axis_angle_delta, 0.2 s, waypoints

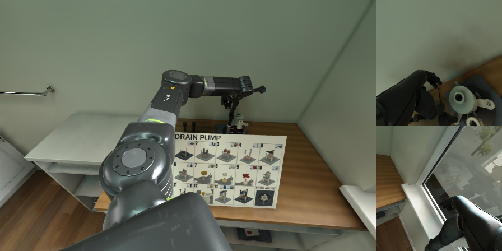R 444 -210 1308, 0 0 -100, 100 0 0, 96, tips 15 -12 123, 21 106 124, 4 106 125, -13 107 122, -28 104 102. L 526 598 1007, 0 0 -100, -32 -95 0, 45, tips 8 -24 123, 24 -84 126, 6 -84 125, -10 -40 66, -21 -39 59. Base. Head 65 41. Camera 29 80 1487, 32 69 -66, 91 -42 0

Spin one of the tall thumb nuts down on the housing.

right position: -0.1 -0.1 0.0; rotation: 0.32 -0.95 0.05 0.2
left position: -1.3 -1.6 -0.1; rotation: -0.56 -0.66 -0.49 0.2; gripper: 6.3; thumb: 1.0 1.8 0.1; index: 0.0 0.0 0.0; middle: 0.0 0.0 0.0; ring: 0.0 0.0 0.0; little: -0.1 0.0 0.0
base: 0.0 0.0 -0.1
